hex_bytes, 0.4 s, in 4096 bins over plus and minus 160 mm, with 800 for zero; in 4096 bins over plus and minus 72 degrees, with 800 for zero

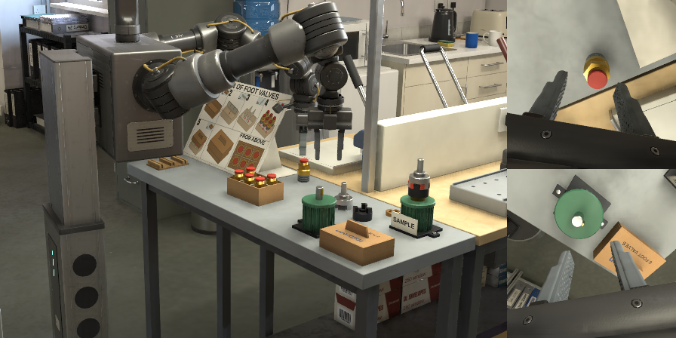R 196 542 1933, 0 100 0, 100 0 -6, 45. L 158 645 2369, -1 100 0, 4 0 100, 56. Base. Camera 754, 0 29 96, 100 -1 0

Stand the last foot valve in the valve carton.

8008008008008008009807D38548778067F97F47E8800800800
